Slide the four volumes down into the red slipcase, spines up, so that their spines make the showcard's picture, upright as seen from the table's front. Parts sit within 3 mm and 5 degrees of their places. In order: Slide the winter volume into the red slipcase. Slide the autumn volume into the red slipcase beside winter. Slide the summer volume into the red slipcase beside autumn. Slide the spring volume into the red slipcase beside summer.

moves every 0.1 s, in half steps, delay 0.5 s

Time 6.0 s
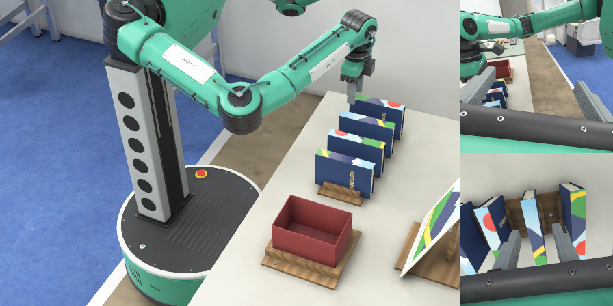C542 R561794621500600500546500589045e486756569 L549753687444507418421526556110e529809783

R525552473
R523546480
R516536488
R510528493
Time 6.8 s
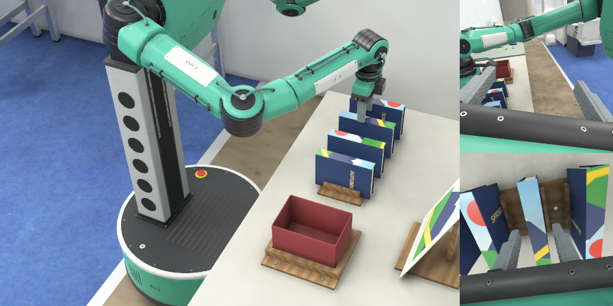C542 R569808615499600499546501589045e487761572 L549753687444507418421526556110e529809783

R497496500
R497478500
R497454500e505474496
R496424498e508458494
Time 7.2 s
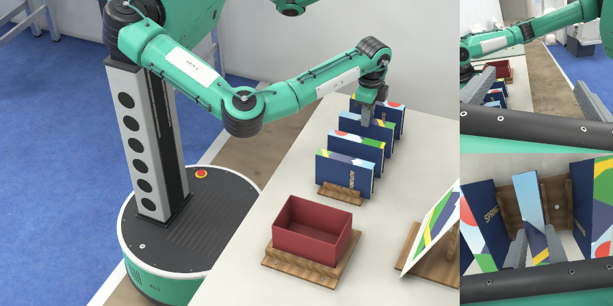C542 R570811614499600499546501589026e487762573 L549753687444507418421526556110e529809783

R494400495
R486390478500498500500
R475394458500488500500e486434468
R468424442502456499500e470434455
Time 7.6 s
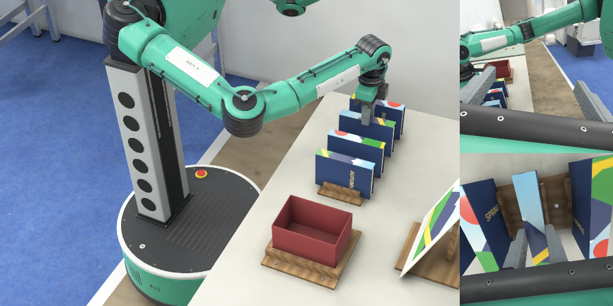C542 R570807614499600499546501589026e488760572 L549753687444507418421526556110e529809783

R462454431500424497500e455454449
R460478432499406498500
R465488438496402498500
R467494444496402498500
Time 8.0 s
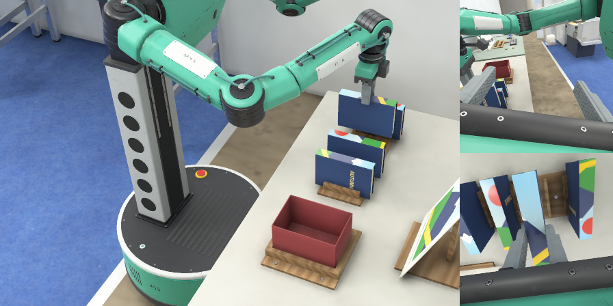C542 R567785610499600499542502591026e487748568 L549753687444507418421526556110e529809783

R467496444497400500500
R466496443496400501500
R466496440494402499500e457488470
R468496442494400499500e455488471
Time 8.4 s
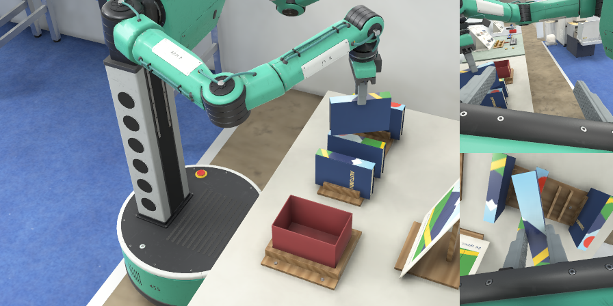C542 R560779595502600498477502597026e476742557 L549752687444507418421526556110e529809783

R466496443496400501500e455494474
R466496443496402501500e457498477
R466496443494402499500e459498479
R466496443493400500500e460496481
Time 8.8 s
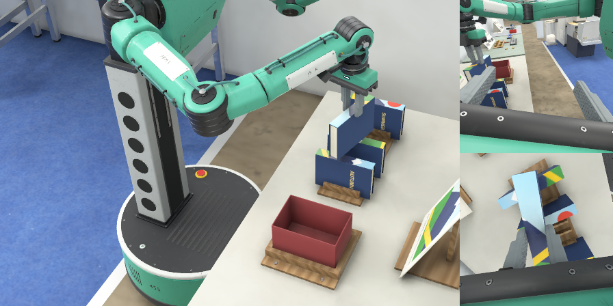C542 R553779583503600497417505555026e466740550 L549753687444507418421526556110e529809783

R467496444494402502500e458494482
R468496442494402502500e459492483
R466496440493408500500
R466496446496434501500
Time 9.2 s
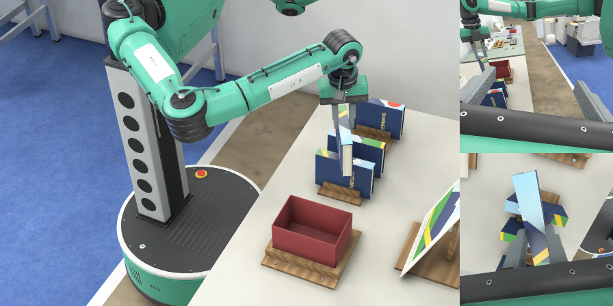C542 R546779570505600497402505482026e456740544 L549753687444507418421526556110e529809783

R469496453498462501500
R481498472498484501500
hold
hold
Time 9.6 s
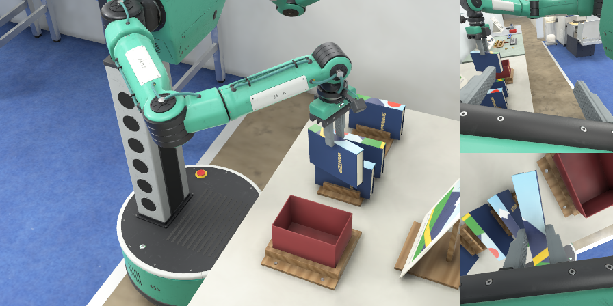C542 R539779557506600496439501421026e446738540 L549753687444507418421526556110e530809783

hold
hold
hold
R498494501499498498500
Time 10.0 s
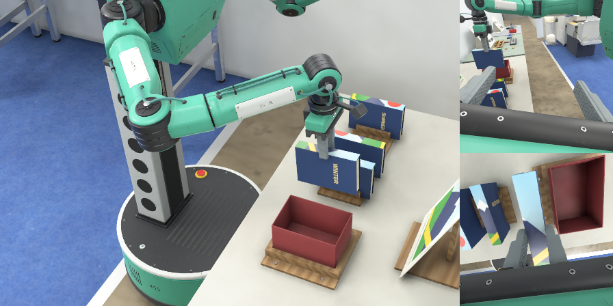C542 R535779550506600496453500412026e441738539 L548752687444507418421526556110e529809783

hold
R497496502500500500500
R497496502
hold
hold
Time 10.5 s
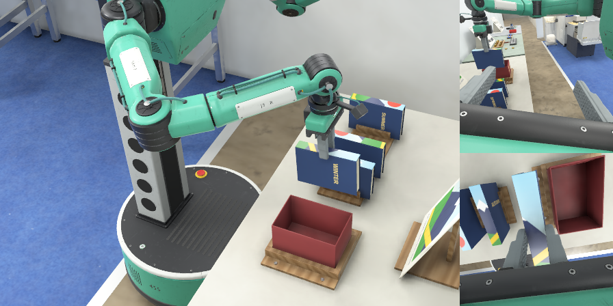C542 R536779550506600496454499411026e441738539 L548752687444507418421526556110e529809783

R485496481
R473496455500498497500
R460496432
R455496419
R454496414e461492492
R456500420
